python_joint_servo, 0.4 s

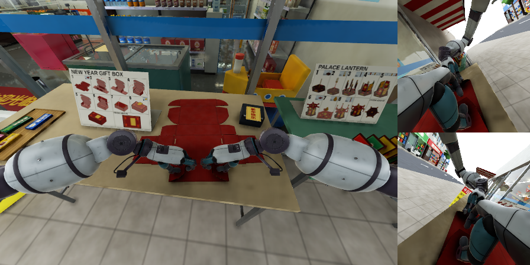R joints 74 62 -65 128 102 -41 -47, 483 -57 839, 0 37 -93, 0 93 37, 11, tips 25 36 131, 26 81 133, 8 54 85. L joints 74 63 -65 129 102 -40 -46, 477 58 839, -1 -37 -93, -2 93 -37, 11, tips 25 -36 131, 26 -81 133, 9 -54 86. Torso joints 397. Base. Head 0 48. Camera 227 0 1346, 67 0 -74, 0 -100 0
right.servo_j([1.289, 1.081, -1.129, 2.235, 1.780, -0.713, -0.812])
right.gripper.move(0.011)
right.move_thumb(0.025, 0.036, 0.131)
right.move_index(0.026, 0.081, 0.133)
right.move_middle(0.008, 0.054, 0.085)
left.servo_j([1.287, 1.093, -1.137, 2.247, 1.786, -0.697, -0.803])
left.gripper.move(0.011)
left.move_thumb(0.025, -0.036, 0.131)
left.move_index(0.026, -0.081, 0.133)
left.move_middle(0.009, -0.054, 0.086)
torso.move(0.397)
base.move(0.000, 0.000, 0.000)
head.move(0.000, 0.837)

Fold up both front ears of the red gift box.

right.servo_j([1.257, 1.056, -1.144, 2.212, 1.747, -0.693, -0.830])
right.gripper.move(0.002)
right.move_thumb(0.025, 0.042, 0.131)
right.move_index(0.027, 0.075, 0.133)
right.move_middle(0.008, 0.054, 0.084)
left.servo_j([1.257, 1.067, -1.153, 2.222, 1.752, -0.676, -0.820])
left.gripper.move(0.003)
left.move_thumb(0.025, -0.042, 0.131)
left.move_index(0.027, -0.075, 0.133)
left.move_middle(0.009, -0.055, 0.084)
